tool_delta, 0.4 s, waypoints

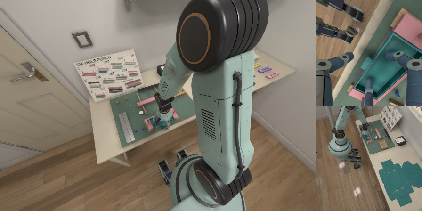R 40 650 302, 5 100 -7, -43 8 90, 75, tips 0 -45 146, 41 23 146, -39 22 146. Base. Head -26 56. Camera 1469, 0 83 56, 100 0 0

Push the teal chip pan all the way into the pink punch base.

R501498480500500500502i502501501m500500500 B500500500
